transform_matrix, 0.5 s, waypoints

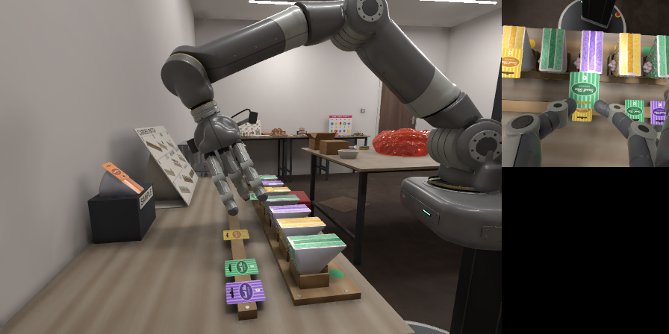R 577 137 912, -38 -12 -92, -31 95 0, 25, tips 0 -25 176, 30 116 164, 0 23 178, -30 116 164. Base. Camera 453 682 1071, 18 -96 -19, -98 -18 -1
matrix: -0.870 -0.312 -0.382 0.577 -0.288 0.950 -0.121 0.137 0.400 0.004 -0.916 0.912; gripper: 0.025; thumb: 0.000 -0.025 0.176; index: 0.030 0.116 0.164; middle: 0.000 0.023 0.178; ring: -0.030 0.116 0.164
base: 0.000 0.000 0.000

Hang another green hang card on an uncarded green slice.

matrix: -0.867 -0.312 -0.389 0.553 -0.286 0.950 -0.126 0.056 0.409 0.002 -0.913 0.902; gripper: 0.010; thumb: 0.000 -0.023 0.175; middle: 0.000 0.020 0.177; ring: -0.030 0.115 0.164
